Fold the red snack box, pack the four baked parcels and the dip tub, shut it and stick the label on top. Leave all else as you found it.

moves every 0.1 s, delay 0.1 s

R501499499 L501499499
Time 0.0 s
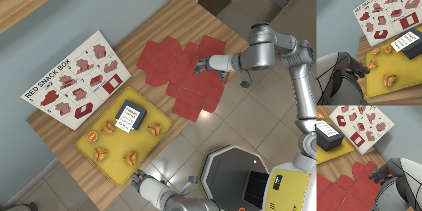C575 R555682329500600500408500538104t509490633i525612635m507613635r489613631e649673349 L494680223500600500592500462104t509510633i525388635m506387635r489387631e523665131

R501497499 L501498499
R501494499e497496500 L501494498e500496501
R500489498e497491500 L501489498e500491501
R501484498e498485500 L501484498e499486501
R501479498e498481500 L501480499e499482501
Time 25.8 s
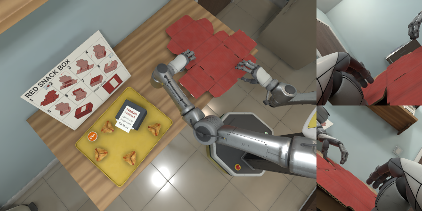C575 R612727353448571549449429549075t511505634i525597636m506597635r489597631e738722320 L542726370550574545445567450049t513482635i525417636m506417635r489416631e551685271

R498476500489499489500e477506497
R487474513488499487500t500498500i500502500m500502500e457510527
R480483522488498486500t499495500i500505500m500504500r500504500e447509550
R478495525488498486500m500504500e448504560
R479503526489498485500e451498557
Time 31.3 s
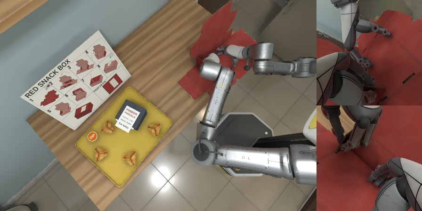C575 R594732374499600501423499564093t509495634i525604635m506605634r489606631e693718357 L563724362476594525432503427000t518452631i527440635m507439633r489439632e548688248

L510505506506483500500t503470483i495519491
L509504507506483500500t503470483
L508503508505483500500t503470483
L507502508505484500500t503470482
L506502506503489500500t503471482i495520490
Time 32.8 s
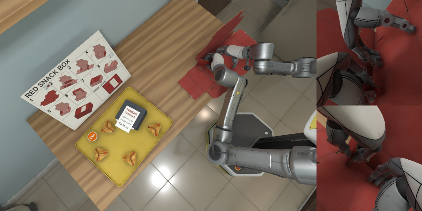C575 R594732374499600501423499564094t510496633i525605635m506606634r489606631e693718357 L568728367465589528466515407000t519451630i524438635m506438634r489440632e570708247

R505496500t500510502i500495501m500495502 L499519500i499510496r500501500
R509475502500501501500t501515502i500492501m500493502 Lt499495499i500507498m499503498r500502499
R514458509500502505500t500515501i500492501m500493501 Lt499495499r500503499
R518453516499502509500t500510500m500497500 Lt500495499
R520458522499503512500t499490498i500504499r500499500e516497511 Lt500494498i500506499m500501500
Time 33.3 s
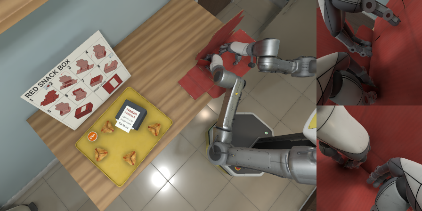C575 R597723375497600501424497565073t512509636i525598637m506599636r489599631e693718358 L568731368465589529466516408000t518454632i523439634m506439634r488442631e571709247

R514474517499502509500t499491498i500502498m500498499 Lt500494498r500501499
R506490507t499495499i500501499m500498500r500499500 Lt500494498
Rt500499500i500501500m501500500 Lt500494498
Rt500507500i500497500m500498500 Lt500494498
Rt500501500i500498500m501500500 Lt500494498
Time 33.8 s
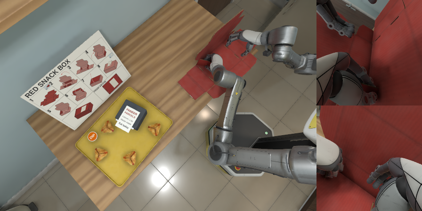C575 R602711381485599499426490567077t511504634i525599636m506597635r489598631e698717361 L568731368465589528466516407000t518455632i523440634m506440634r488442631e571709247

Rt500504500m500498500 L500500500500500500500t500494498
Rt500509500i500495500m500498500 Lt500494498
Rt500514499i500492500m500496499 Lt500493498i500507498m500501500
Rt500512499i500492500m500497500 Lt500492498
Rt499506499 Lt500493497
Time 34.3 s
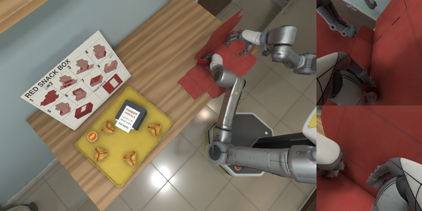C575 R602712381486599499426490567061t513515634i525592636m507594635r489598631e698717361 L568731368466589529466517408000t518455632i524439635m506440634r488442631e571709247

Rt499493501i501500500m500497501r500493500 Lt500492497
Rt498488500i500505500m500501500r500496500 Lt500492497
Rt498486500i500508500m500505500r500501500
hold
R503496502500500501500 L500506498499500500500
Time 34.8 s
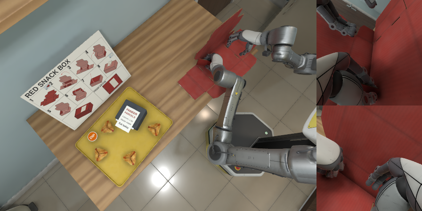C575 R602711381485599499426490567067t512510634i525593636m507593635r489594631e698717361 L568731368465589529466517408000t518455632i525440635m506440634r488442631e571709247

R507489507500501504500 L498514497498500501500
R513479514499502508500 L497517496497500501500
R518470522499503512500 L497518496t500492497m500501499
R520465527499503514500 Lt500492497m500502499
R521463529499503515500 Lt500492497
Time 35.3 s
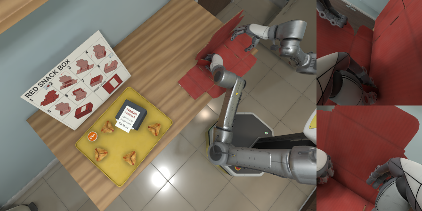C575 R606703386475597499430482569075t511505634i525596636m507596635r489597631e702717362 L568731368465589529465516408000t518455632i524439635m506440634r488442631e571709247

R517469523499503512500 Lt500492498
R509483512499502507500 Lt500492498
R502495504500501502500 Lt500492498
R499500500 Lt500492497
Lt500492497
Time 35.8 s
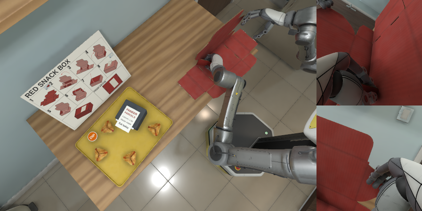C575 R613691395459591499436472572075t511505634i525596636m507596635r489597631e708716364 L568731368465589529465517408000t518454633i524439635m506440634r488442631e571709247

Lt500492497
Lt500492497
R498501500 Lt500492497
R497501500 Lt500492497
Lt500492497
Lt500492497
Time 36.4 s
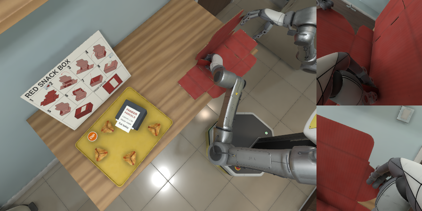C575 R612691395459591499436472572075t511505634i525596636m507596635r489597631e707716364 L568731368465589529465517408000t518454632i524439635m506440634r488442631e571709247

Lt500492497
Lt500492497
R495500505 Lt500492497
R489500513499500501500 Lt500492497
R485499520 Lt500492497
R484499522499500501500 Lt500492497
R484499522499500501500 Lt500492498
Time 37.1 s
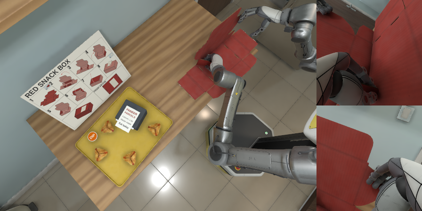C575 R609691400459591498436472572074t511505634i525596636m507596635r489597631e705715366 L568731368465589529465517408000t518454632i524439635m506440634r488442631e571709247

R485500521499500501500 Lt500492498
R499506519497499503500m499503500 Lt500492497
R523516516493498505500 Lt500492497r500501500
R538527514490497507500 Lt500492497
R538534513489497508500m500502500 Lt500492497
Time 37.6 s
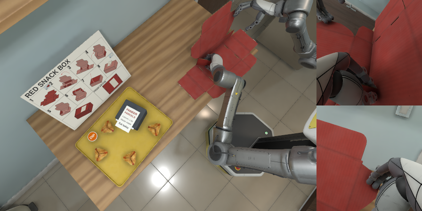C575 R607694410455589492436474572075t511505634i525596636m506596635r489597631e707714369 L568731368465589529465517408000t518455633i524440635m506440634r488441631e571709247

R521540513489498507500 Lt500492497
R501545513491498506500m500499500 Lt500492497
R489545506494499504500m500499500 Lt500492497
R487541496497500502500 Lt500492497
R492533486500500501500 Lt500492497
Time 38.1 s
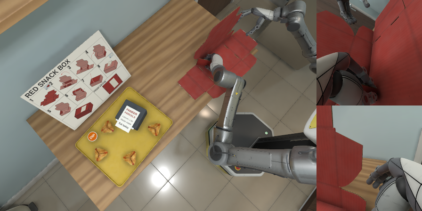C575 R615714415446581475435479573075t511505634i525596636m506597635r489597631e721717360 L568731368465589529465517408000t518455633i524440635m506440634r488442631e571709247

R500526480502500500500 Lt500492497
R507518474504502500500 Lt500492497
R511510469507504500500 Lt500492497
R508506465510505498500e506510454 Lt500492497
R501504466512507495500e499508458 Lt500492497
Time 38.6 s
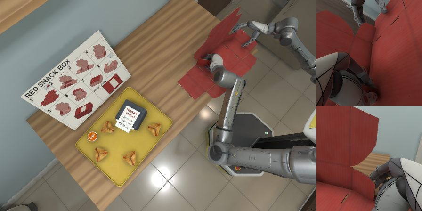C575 R616726405444581481437474574076t511505634i525598635m506597635r489597631e724722344 L568731368465589529465516408000t518455633i524440635m506440634r488442631e571709247

R493502469513508493500i500497500e491506463 Lt500492497
R488500471513509492500e485505468 Lt500491497
R482500473512510491500i500497500e479504476 Lt500491497
R475500476511510490500e474503486 Lt500491497
R469500481511510489500i500498500e469501499 Lt500491497
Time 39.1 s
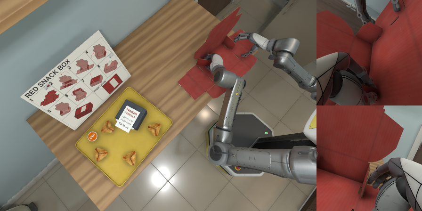C575 R614727391454588507445465576075t511506634i525597635m506597635r489597631e719725326 L568731368465589529465517408000t518455633i524440635m506440634r488442631e571709247

R465499487511510489500e465500513 Lt500492497
R463498496511508491500e466498528 Lt500492497
R463497505510505494500e470495540 Lt500492497
R473498509506503497500i501501500e479494535 Lt500492497
R487499506503501499500e490497519 Lt500492497
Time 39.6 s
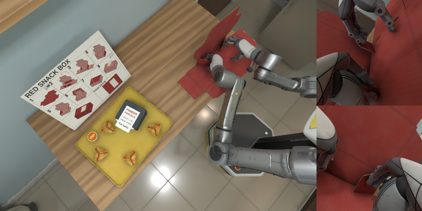C575 R598726387471591531451459577074t511505634i524594635m506597635r489597631e703725334 L568731368465589529465517408000t518455633i524440635m506440634r488442631e571709247

R503491495501498499500i500502500e504498517 Lt500492497
R516476484500495497500m501503500e514495531 Lt500492497
R524470473502494497500i500503500e520494529 L497512496t500492497
R526473464504493499500e522498510 L497504496t500492497
R523480457506493502500i501500500e525502491 L497500496497500501500t500492497
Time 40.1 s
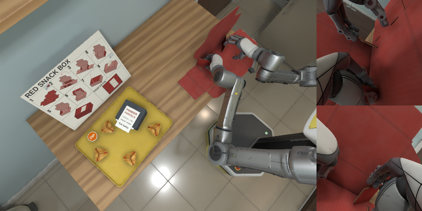C575 R600718383473590534447457573075t511505634i525596635m507597635r489597631e705723346 L568731368465589529465516408000t518455632i524439635m506440634r488441631e570709247

R521486451507492505500i500499500e530503482 Lt500492497
R520496449508492507500e537502479 L500504498t500492497r500502499
R521506449509493509500m500499500e543500479 L501508499t500492497r500503499
R519519455509494509500e545496484 L501512499t500492497i499506498
R517532462508495508500e543493490 L500516499t500491497
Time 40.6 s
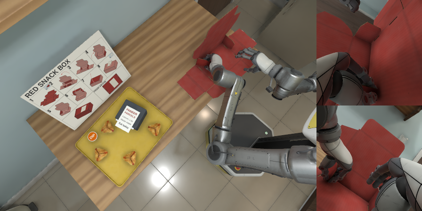C575 R610713359460582542444442559075t511505634i525596635m507597635r489597631e722724338 L567731367465589527465514407000t518455632i524440635m506440634r488441631e570708247

R511531475505496506500e531493496 L500518498t500491497
R505518489e515497499 Lt500490497
Lt500490497
Lt500490497
Lt500490497
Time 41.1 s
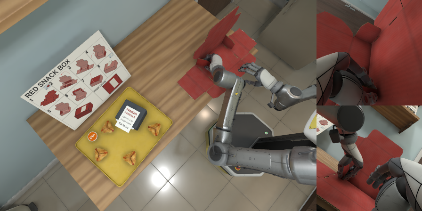C575 R614723348451574547447433551075t511505634i525596635m507596635r489597631e734721335 L567731367464589529465516408000t518456633i524441634m506441634r488442631e570709247

Lt500491496i500505498
Lt500491496
R501500501 Lt500491497
Lt500490497
Lt500490497
Lt500491497
Lt500491497
R499504502501500500500 Lt500491497
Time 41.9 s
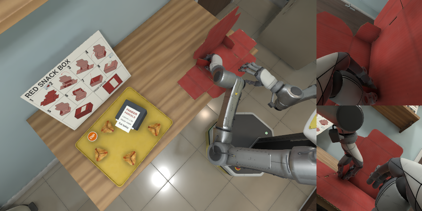C575 R615723348451574546447433551075t511505634i525596635m507596635r489597631e735721336 L567731367464589529465516408000t518456633i524441634m506441634r488442631e570709247

R496516505502499502500 Lt500491497
R492526509503499503500 Lt500491497
R488521514502499503500 Lt500491497
R485508517 Lt500491497
R487494515 Lt500491497
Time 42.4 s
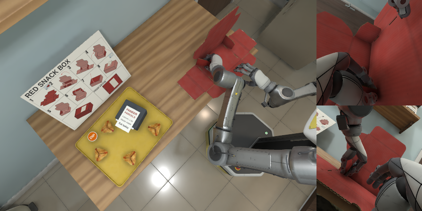C575 R611730352448571548448429548075t511505634i525596635m507596635r489597631e734721339 L567731367464589528465516408000t518456633i524441634m506441634r488442631e570709247

R490484510500500500500e489501508 Lt500491497
R494475507 Lt500491497
R494470507t500503500 Lt500491497
R490469512499500498500t501505501 Lt500491497
R484470518498500497500t501507501e474502510 Lt500491497
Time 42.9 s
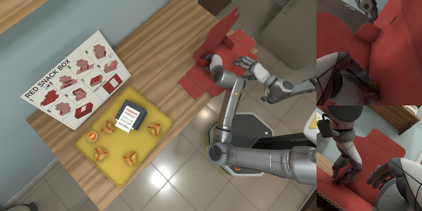C575 R607720357448571548448430549079t510501633i525596635m507596635r489597631e729722342 L567731367464589529465516408000t518456633i524441634m506441634r488442631e570709247

R479477523496500496500t501508501e469501515 Lt500491497
R476484527496500495500t502510501e466499518 Lt500491497
R474494529495500494500t502511501e468498518 Lt500491497
R473503529495500494500t502511501e470496518 Lt500491497
R475511527495500494500t502510500e475495517 Lt500491497
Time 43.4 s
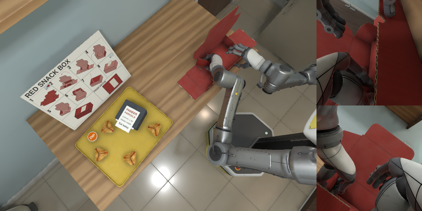C575 R596713369455579542442439554077t511503634i525596635m507596635r489597631e714722349 L567731367464589529465516408000t518456633i524441634m506441634r488442631e570709247

R479515524495500495500t502509500e480495514 Lt500491497
R487510515t501509500e488497508 Lt500491497
R499503507499501499500 Lt500491497
R518499509499502499500 Lt500491497
R535496514499502498500 Lt500491497
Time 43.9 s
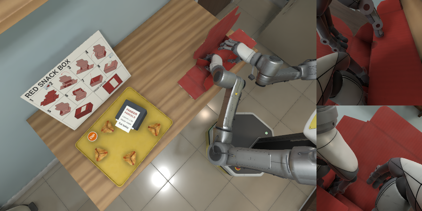C575 R590717377461585537438447558073t511507634i525596635m507596635r489597631e706720355 L567731367464589529465516408000t518456633i524441634m506441634r488442631e570709247

R545495516498502498500e539496508 Lt500491497
R547496515498503498500t500501500e541494507 Lt500491497
R546502514498503498500t500499501e543494503 Lt500491497
R546507514498503497500t500498501e545493499 Lt500491497
R546509514498504497500t500497500e546491497 Lt500491497
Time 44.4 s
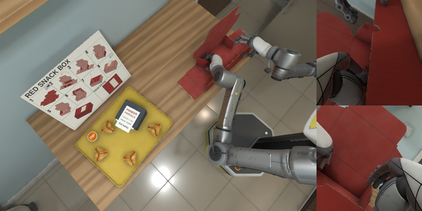C575 R612716384466587534439451563069t512511634i525596635m507596635r489597631e723718357 L567731367464589529465516408000t518456633i524441634m506441634r488442631e570709247

R542508512498504498500t500497500e541489497 Lt500491497
R525505507t500497500e525493498 Lt500491497
R509502503500501499500t500497500 Lt500491497
Lt500491497
Lt500491497
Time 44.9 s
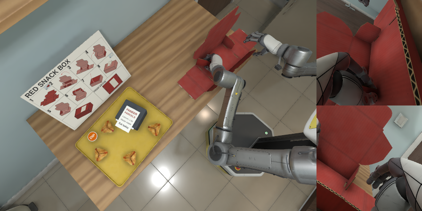C575 R626718388469589534441454566074t511506634i525596635m507596635r489597631e740714356 L567731367464589528465515408000t518456633i524441634m506441634r488442631e570709247

Lt500491497
Lt500491497
R494499507 Lt500491497
R487498518499500499500 Lt500491497
R479497525 Lt500491497
R475498524499500499500 Lt500491497
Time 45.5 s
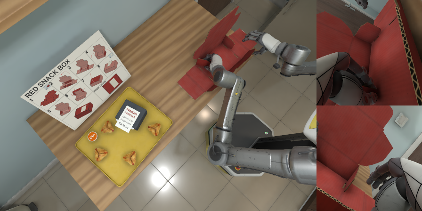C575 R624718391470589534440455566075t511505634i525596635m507596635r489597631e737714359 L567731367464589528465516408000t518456633i524441634m506441634r488442631e570709247

R472497515e472499517 Lt500491497
R469495505t500502500 Lt500491497
R471493492499500499500 Lt500491497
R476491481498499498500t501503499 Lt500491497
R483492473496500496500 Lt500491497
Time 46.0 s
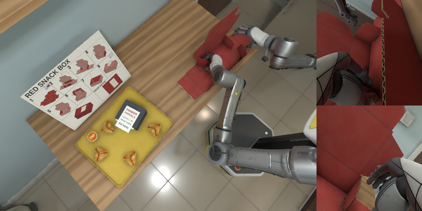C575 R610716396471590532440457567076t511504634i525596635m507596635r489597631e721715365 L567731367464589528465515408000t518456633i524441634m506441634r488442631e570709247

R488495469494500495500t500502500 Lt500491497
R492502467493500494500t500501500e475505490 Lt500491497
R497509468492500492500 Lt500491497
R502515471492500492500 Lt500491497
R505518473493500494500 Lt500491497
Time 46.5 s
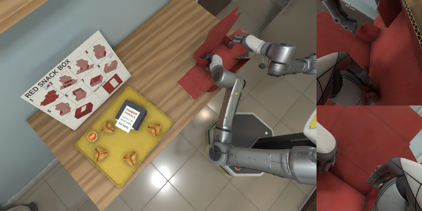C575 R605716381480595523436470571073t512507633i525596635m507596635r489597631e708718361 L567731367464589528465515408000t518456633i524441634m506441634r488442631e570709247

R506515481495500496500t500498501 Lt500491497
R504508491t500499501i500498500m500499500r500499500 Lt500491497
R501490503499500502500t499495500i500502500m500502500r500502500 Lt500491497
R501469512499499507500t499494500i500501500m500501500r500499500e497495513 Lt500491497
R509462521497498510500t499493500i500503500m500503500r500503500 Lt500491497
